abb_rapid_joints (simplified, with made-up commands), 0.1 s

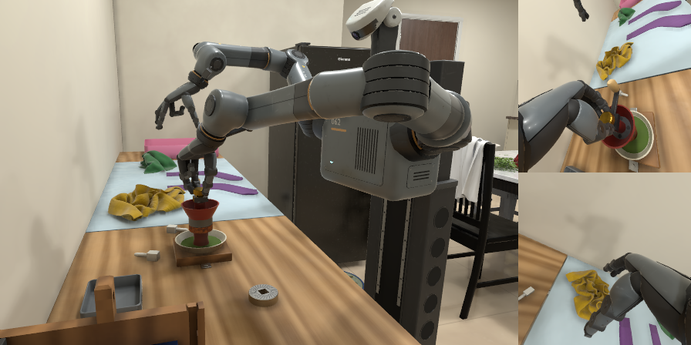R joints 50 134 -43 114 -76 61 -140, 446 -423 1089, -1 0 -100, 87 -49 -1, 96, tips 17 -13 122, 29 106 123, 6 107 125, -13 40 67. L joints 98 46 -84 112 90 -44 20, 496 -119 967, -1 0 -100, -34 94 0, 20, tips 17 -29 123, 25 -66 125, 6 -64 124, -13 -41 58. Torso joints 569. Base. Camera 805 707 1204, -48 -85 -22, -87 49 1
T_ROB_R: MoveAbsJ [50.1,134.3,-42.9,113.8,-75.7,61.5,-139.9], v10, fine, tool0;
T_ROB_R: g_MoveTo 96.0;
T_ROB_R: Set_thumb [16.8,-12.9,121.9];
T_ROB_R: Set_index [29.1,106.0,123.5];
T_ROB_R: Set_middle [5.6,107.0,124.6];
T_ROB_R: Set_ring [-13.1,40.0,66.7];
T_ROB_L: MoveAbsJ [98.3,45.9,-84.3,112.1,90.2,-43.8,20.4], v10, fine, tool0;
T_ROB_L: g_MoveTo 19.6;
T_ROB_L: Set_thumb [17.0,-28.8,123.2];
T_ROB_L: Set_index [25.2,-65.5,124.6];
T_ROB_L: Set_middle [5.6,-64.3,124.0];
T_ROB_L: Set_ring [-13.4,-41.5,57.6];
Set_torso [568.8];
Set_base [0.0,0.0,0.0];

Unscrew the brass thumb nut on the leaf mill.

T_ROB_R: MoveAbsJ [49.9,134.1,-42.9,113.7,-75.9,61.4,-139.8], v10, fine, tool0;
T_ROB_R: Set_thumb [16.8,-12.7,121.9];
T_ROB_R: Set_ring [-12.9,40.0,66.4];
T_ROB_L: MoveAbsJ [102.9,45.5,-90.2,116.5,72.1,-46.9,55.2], v300, fine, tool0;
T_ROB_L: g_MoveTo 4.5;
T_ROB_L: Set_thumb [20.9,-59.4,111.1];
T_ROB_L: Set_index [24.2,-50.1,119.6];
T_ROB_L: Set_middle [5.6,-50.1,117.6];
T_ROB_L: Set_ring [-13.4,-42.5,56.5];
Set_base [0.1,0.0,0.0];
